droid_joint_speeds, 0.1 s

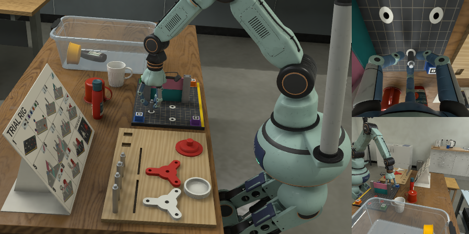R joints 22 31 103 8 37 -88, 437 -184 53, 1 1 -100, 49 87 2, 30, tips 0 -23 146, 20 11 146, -20 11 147. Torso joints 204. Base. Camera 416 1236 862, -5 -85 -52, -100 0 8

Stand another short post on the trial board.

[0.01, -0.17, -0.01, -0.03, 0.18, 0.03, 0.79, 0.000, 0.000, 0.000, 0.000, 0.000, 0.000, 0.000, 0.000, 0.000, 0.000, 0.000, 0.000, 0.00]
